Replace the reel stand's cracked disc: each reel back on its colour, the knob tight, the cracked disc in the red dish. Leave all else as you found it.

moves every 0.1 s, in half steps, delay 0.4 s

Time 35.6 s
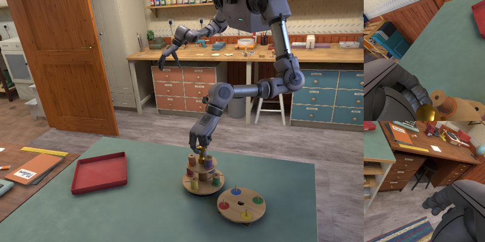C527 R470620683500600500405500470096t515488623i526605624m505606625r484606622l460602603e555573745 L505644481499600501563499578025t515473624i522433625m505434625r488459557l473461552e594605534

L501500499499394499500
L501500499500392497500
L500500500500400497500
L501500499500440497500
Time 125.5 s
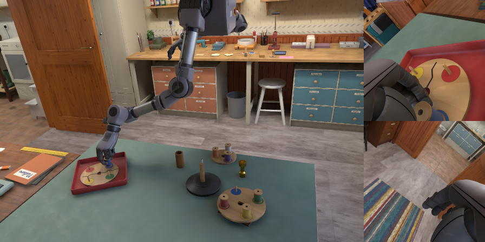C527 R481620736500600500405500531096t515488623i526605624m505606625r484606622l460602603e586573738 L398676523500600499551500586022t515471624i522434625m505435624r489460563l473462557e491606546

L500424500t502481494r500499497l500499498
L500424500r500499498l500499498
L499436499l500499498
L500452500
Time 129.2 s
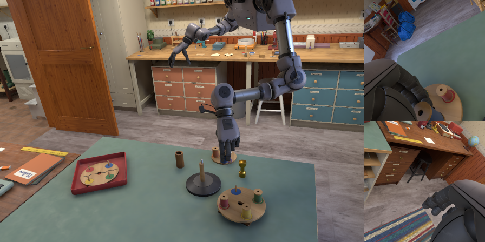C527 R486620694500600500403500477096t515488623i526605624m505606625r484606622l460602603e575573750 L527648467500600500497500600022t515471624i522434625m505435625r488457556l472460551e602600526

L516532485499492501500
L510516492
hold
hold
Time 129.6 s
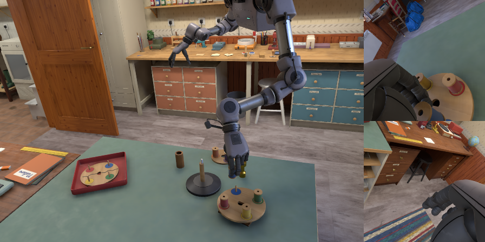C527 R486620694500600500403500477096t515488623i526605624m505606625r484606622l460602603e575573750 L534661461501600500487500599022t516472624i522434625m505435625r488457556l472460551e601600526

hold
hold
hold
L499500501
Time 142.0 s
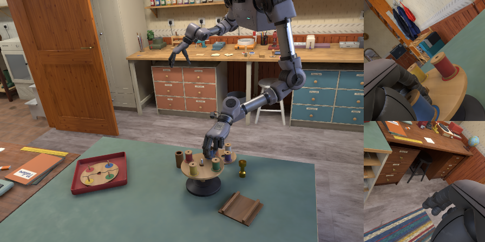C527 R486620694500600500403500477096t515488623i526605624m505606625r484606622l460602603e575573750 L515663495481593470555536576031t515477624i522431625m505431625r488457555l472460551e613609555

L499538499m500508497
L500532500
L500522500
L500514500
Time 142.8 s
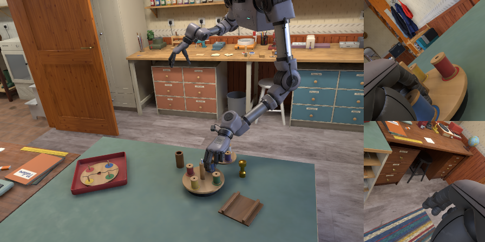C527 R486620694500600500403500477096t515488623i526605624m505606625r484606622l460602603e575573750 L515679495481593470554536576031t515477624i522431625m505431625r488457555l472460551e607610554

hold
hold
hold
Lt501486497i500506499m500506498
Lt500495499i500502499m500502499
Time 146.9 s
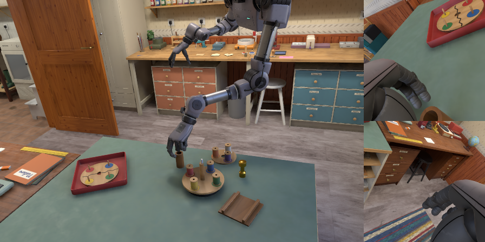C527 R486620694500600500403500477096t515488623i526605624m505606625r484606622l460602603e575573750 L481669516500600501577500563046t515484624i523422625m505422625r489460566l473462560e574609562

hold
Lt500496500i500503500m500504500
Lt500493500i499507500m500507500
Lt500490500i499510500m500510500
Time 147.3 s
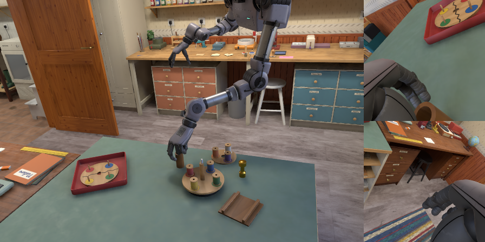C527 R486620694500600500403500477096t515488623i526605624m505606625r484606622l460602603e575573750 L481673516500600501577500563047t515484624i523422625m505422625r489460566l473462560e574609562

Lt500496500i500505500m500505500
Lt500497500i500505500m500505500
Li500501500m500501500
Lt501492498i500504499m500504498r500499498l500500498
Lt502486497i500506499m500506498r500500497
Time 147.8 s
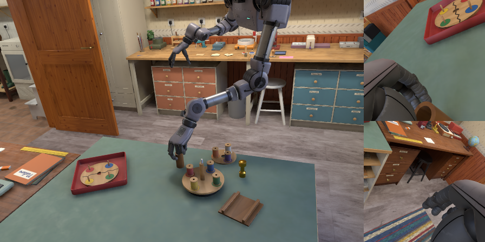C527 R486620694500600500403500477096t515488623i526605624m505606625r484606622l460602603e575573750 L481673516500600501577500563030t515476624i523430625m505431625r489460566l473462560e574609562

L500488500t502486497m500506498l500500497
L500468500t501486497i499508498m500507498r500500497
L506448487t501486497i499510498m500508498r500500497l500500498
L518434468t501485496l500500498
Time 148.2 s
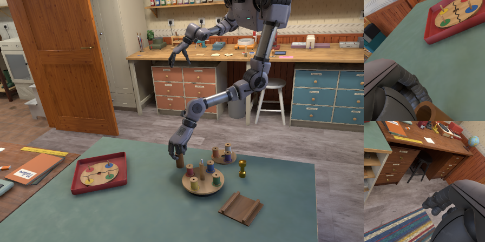C527 R486620694500600500403500477096t515488623i526605624m505606625r484606622l460602603e575573750 L481673516500600501577500563028t515475624i522431625m505433625r489460565l473462559e574609562

L532428450r500500497l500500498
L540432439t502483496l500500498
L542438436t502484496r500499497l500499498
L544440434t501485497l500499498
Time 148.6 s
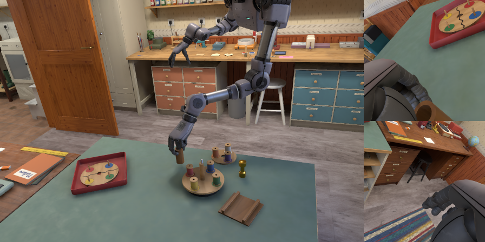C527 R486620694500600500403500477096t515488623i526605624m505606625r484606622l460602603e575573750 L483662513500600500577500563027t515474624i522432626m505434625r489460561l473462556e577610560

L545438433t501486497i499508498m500506498l500499498
L544440434t501487497r500499499l500499498
L542442433t502488497i500507498m500505498
L544448431t502490497i500506498m500504498r500499499l500499499
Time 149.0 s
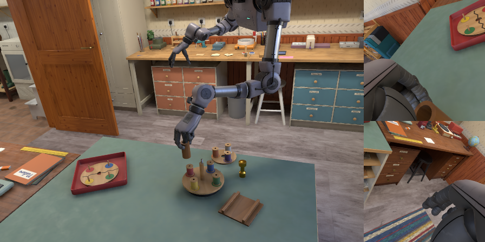C527 R486620694500600500403500477096t515488623i526605624m505606625r484606622l460602603e575573750 L492648499500600500577500563027t515474624i522432626m505434625r488459557l473462553e587608545

L537472445t501491498i500505499r500499499
L521510468t501489498i500506499
L507528490t501484496i499508498m500506498
L501516499t502483496i499509498m500507498
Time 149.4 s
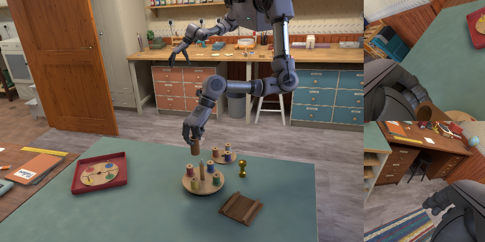C527 R486620694500600500403500477096t515488623i526605624m505606625r484606622l460602603e575573750 L501637487500600500577500563027t514475624i522432625m505434625r488458556l472461551e595603530

Li499510498m500508498
hold
hold
L502512504500502503500t502486497i499508498m500506498
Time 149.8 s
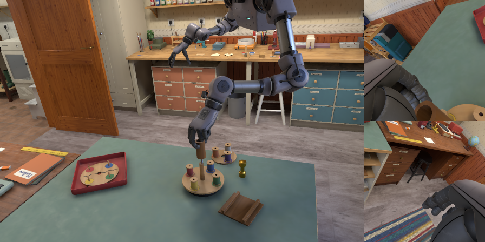C527 R486620694500600500403500477096t515488623i526605624m505606625r484606622l460602603e575573750 L505638481500600501577500563027t514474624i522432625m505434625r488457556l472460551e602597521

L504524504500502506500t501489497i499507498m500505498
L503528503t501491498i500506498m500504499
L500526500t501492498m500503499
L499526499t501490498
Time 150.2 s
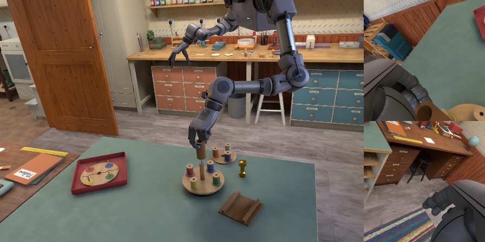C527 R486620694500600500403500477096t515488623i526605624m505606625r484606622l460602603e575573750 L505638480499600501578500563026t515474624i522432626m505434625r488457556l472460551e602597521

L500530500t501487497i500507498m500505498
L500544500t502484496i499508498m500506498
L500558500t502483496
L500566500i499509498m500507498
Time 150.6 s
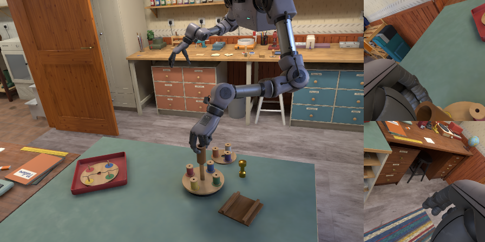C527 R486620694500600500403500477096t515488623i526605624m505606625r484606622l460602603e575573750 L505645481497600501578502563027t515475624i522432625m505434625r488457556l472460551e603599524

L500566500
L500550500
L499530501t502485496i499509498m500506498
L500512500t502486497i499508498
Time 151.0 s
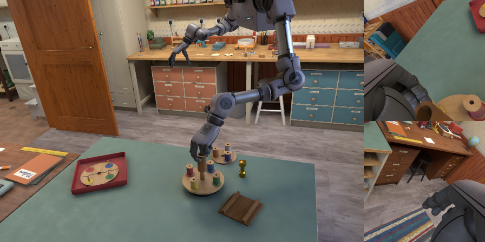C527 R486620694500600500403500477096t515488623i526605624m505606625r484606622l460602603e575573750 L505657481497600501578501563027t514475624i522432625m505434625r488457556l472460551e600602529

Lt502487497m500505498
Lt502488497i499507498
L500500500t501488497
Lt501491498i500505499m500504499
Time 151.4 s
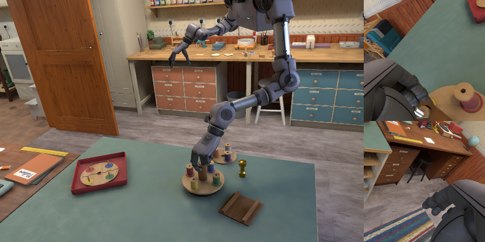C527 R486620694500600500403500477096t515488623i526605624m505606625r484606622l460602603e575573750 L505664481497600501578502563027t515475624i522432625m505434626r488457556l472460551e597604532

L500500500t500497500i500502500m500501500
Lt500501500i500499500m500499500
hold
Li500499500m500499500
Lt500501500i500499500m500499500
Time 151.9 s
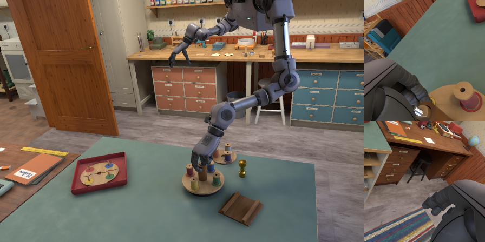C527 R486620694500600500403500477096t515488623i526605624m505606625r484606622l460602603e575573750 L505665481497600501578502563028t515475624i522432626m505434626r488457556l472460551e598604532

Lt500503500i500497500m500497500
Lt500507500i501494500m500491500r500501503l500501502
Lt501505500m500492500r500502506l500501504
Lr500502508l500501504
Ll500501505
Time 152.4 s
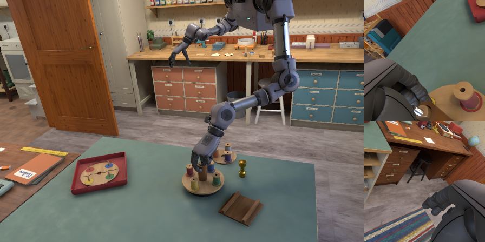C527 R486620694500600500403500477096t515488623i526605624m505606625r484606622l460602603e575573750 L505665481497600501578502563031t514477624i523430626m505432626r488457556l472460551e598604532

Lr500500504l500501504
L500496500l500501504
L500476500r500500502
L500452500
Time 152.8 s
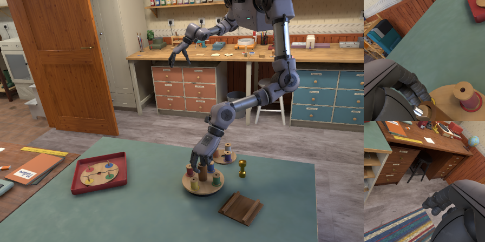C527 R486620694500600500403500477096t515488623i526605624m505606625r484606622l460602603e575573750 L505665481497600501578502563043t515482624i523424626m505424626r489459561l473461554e598604532

L503428503
L508412512499498501500
L523426537496496504500
L538452562492494509500
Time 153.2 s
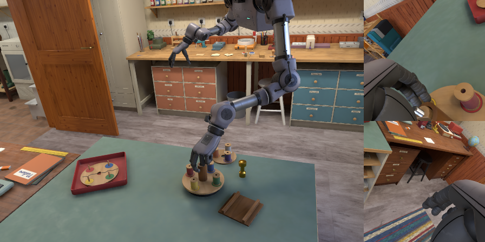C527 R486620694500600500403500477096t515488623i526605624m505606625r484606622l460602603e575573750 L505661481497600501578502563044t515483624i523424626m505424626r489460565l473462559e599603531

L550490578489492512500
L553520587487490515500
L555538591487490515500
L555544591487490515500
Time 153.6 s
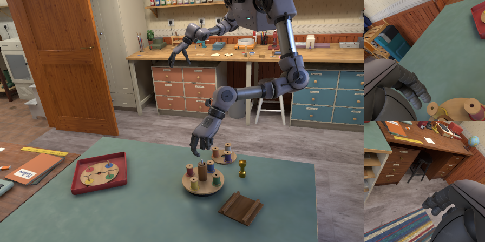C527 R486620693500600500403500477096t515488623i526605624m505606625r484606622l460602603e575573750 L508646484495600498577504564044t515483624i523424626m505424626r489460566l473462559e607600528

L555546588485490513500
L552546585486490512500
L552546585486492512500
L553548587486492512500
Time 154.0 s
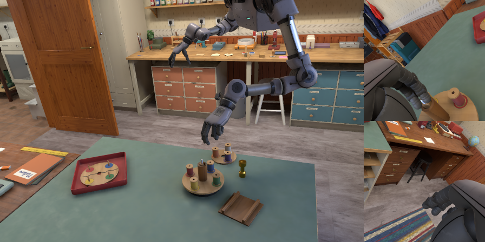C527 R486620694500600500403500477096t515488623i526605624m505606625r484606622l460602603e575573750 L519647502486598488571518568044t515483624i523424626m505424626r489460566l473462559e621605547

L551554584486492512500
L540558572488494510500
L526560548
L512552522500500503500
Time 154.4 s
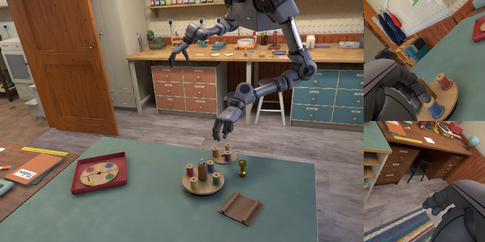C527 R486620694500600500403500477096t515488623i526605624m505606625r484606622l460602603e575573750 L531657522477594474562535570044t515483624i523424626m505424626r489460566l473462559e634602578

L503532506
L501512501
hold
hold
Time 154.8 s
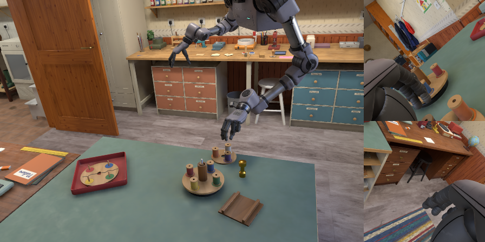C527 R486620694500600500403500477096t515488623i526605624m505606625r484606622l460602603e575573750 L539669535473590466557543570044t515483624i523424626m505424626r489460566l473462559e636600582

L501518501t500501500i500498500m500499500
L500538503t500502500
L499546501
L500550500t500501500
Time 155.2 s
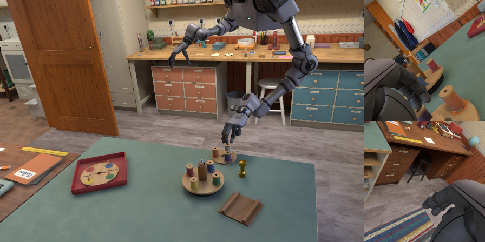C527 R486620694500600500403500477096t515488623i526605624m505606625r484606622l460602603e575573750 L539672536473590466557543570044t515483624i523424626m505424626r489460566l473462559e636601582

L500544500
L500532500
L500518500
hold
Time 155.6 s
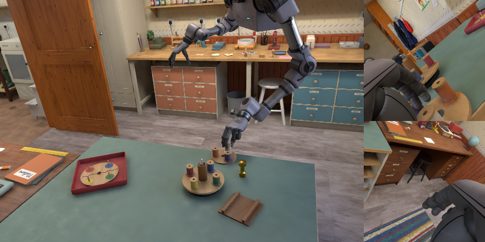C527 R486620694500600500403500477096t515488623i526605624m505606625r484606622l460602603e575573750 L539680536473590466557543570047t515484624i523422626m505423626r489460566l473462559e632603579

hold
hold
Lt500496500i500504500m500504500
L500498503t500493500i499507500m500508500
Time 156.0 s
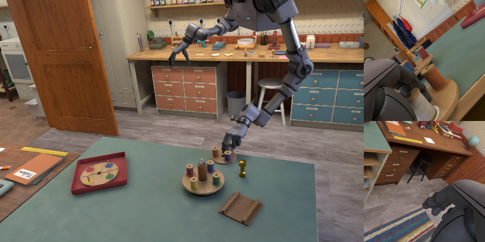C527 R486620694500600500403500477096t515488623i526605624m505606625r484606622l460602603e575573750 L539686536473590466557543570047t515484624i523422626m505423626r489460566l473462559e630604578

Lt500490500i499510500m500511500
L500500500t500489500i499508500m500511500
Lt500499500i500498500
Lt500496499i500501499m500501498
Lt501490497i500504498m500503497r500500497l500500498
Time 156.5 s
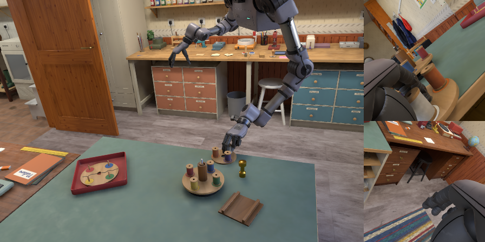C527 R486620694500600500403500477096t515488623i526605624m505606625r484606622l460602603e575573750 L539685536473590466557543570037t515480624i523427626m505428626r489460566l473462559e630604578

Lt501485496i499509498m500505497
Li499507499m500506498r500500497l500500497
Lt501486497m500508498r500500497
Ll500500498
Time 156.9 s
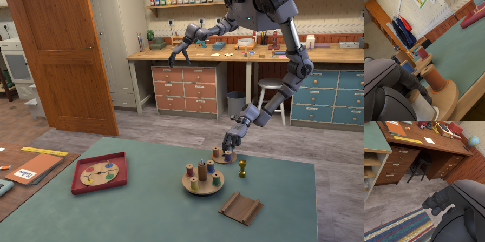C527 R486620694500600500403500477096t515488623i526605624m505606625r484606622l460602603e575573750 L539685536473590467557543570032t515478625i523430625m505432626r489460566l473462559e630604578

Lr500500497l500500498
L500498500r500500497l500500498
L500484500
L499466499r500499497l500499498
L496448496
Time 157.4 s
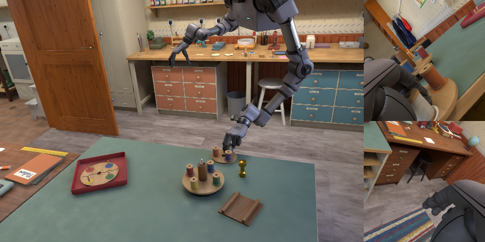C527 R486620694500600500403500477096t515488623i526605624m505606625r484606622l460602603e575573750 L539685536473590466557543570030t515477624i522432625m505432625r489460561l473462556e630604578

L490434488500498500500
L480430471500494500500r500499499l500499498
L470432456500490500500
L458438440500486500500
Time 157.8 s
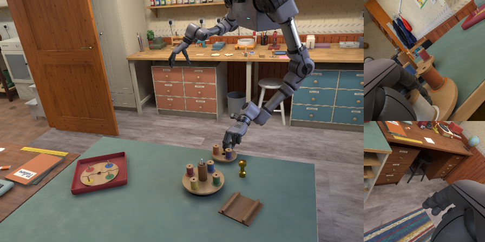C527 R486620694500600500403500477096t515488623i526605624m505606625r484606622l460602603e575573750 L539681536473590467557543570029t515476624i522432625m505433625r488459557l473462553e633603580

L447446427499482499500
L443450420499480499500
L443450420500482500500
L442448418500482500500
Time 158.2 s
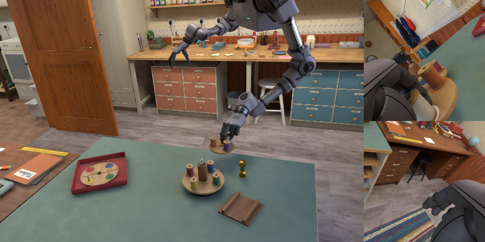C527 R486620694500600500403500477096t515488623i526605624m505606625r484606622l460602603e575573750 L534666528475591466553542574029t515476624i522432625m505433625r488458556l472461551e631603580

L444450419500482497500
L446452423499482499500
L452460431499484499500
L465482446499486499500
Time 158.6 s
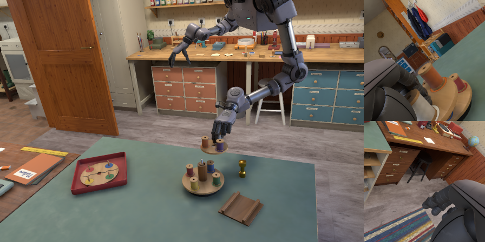C527 R486620694500600500403500477096t515488623i526605624m505606625r484606622l460602603e575573750 L522655511480591464543541580029t515476624i522432625m505433625r488458556l472461551e618609570

L474502460499490499500
L486518479
L494524492
L499518499
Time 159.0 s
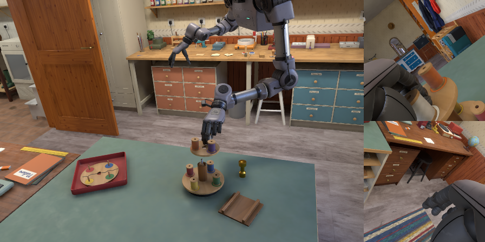C527 R486620694500600500403500477096t515488623i526605624m505606625r484606622l460602603e575573750 L512647497485592463535540585029t515476624i522432625m505433625r488458556l472461551e606611562

L500506500
hold
hold
L501502501497500503500
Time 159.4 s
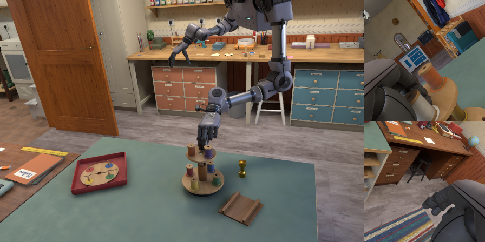C527 R486620694500600500403500477096t515488623i526605624m505606625r484606622l460602603e575573750 L509650492487592462531540586029t515476624i522432625m505433625r488458556l472461551e600611558

L501506501494500503500
L506512503492502503500
L504514504490502508500
L503520503492502506500
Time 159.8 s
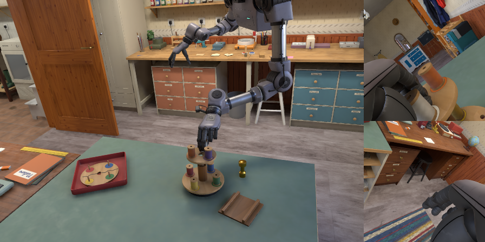C527 R486620694500600500403500477096t515488623i526605624m505606625r484606622l460602603e575573750 L509650492487591462531541586029t515476624i522432625m505433625r488458556l472461551e600611558

L501526501494502503500
L501526501
L501524501
L500516500
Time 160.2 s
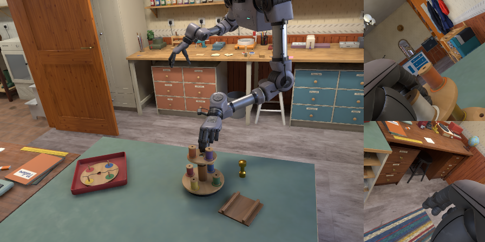C527 R486620694500600500403500477096t515488623i526605624m505606625r484606622l460602603e575573750 L509654492483588456530548583029t515476624i522432625m505433625r488458556l472461551e602611559

L499508499
L498504496
L497502494
L497500494
